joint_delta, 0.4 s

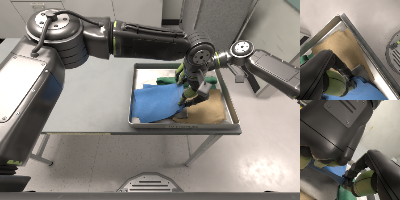R joints 65 50 -72 86 135 -57 -77, 487 -121 895, 2 46 -89, 1 89 46, 0, tips 15 35 125, 23 49 125, 7 51 127, -10 43 56, -22 42 51. L joints 97 -5 -100 82 99 -69 -5, 380 -123 892, 0 44 -90, 1 90 44, 0, tips 13 -36 125, 17 -51 126, 6 -50 126, -10 -43 56, -22 -42 51. Torso joints 370. Base. Head 0 55. Camera 95 -3 1328, 57 0 -82, 0 -100 0

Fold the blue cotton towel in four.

R480505509481517487466500t504533485i495485493m497484490r500500500l501499500 L462478525471461466502500t506468485i502515493m499515491r500500500l501501501
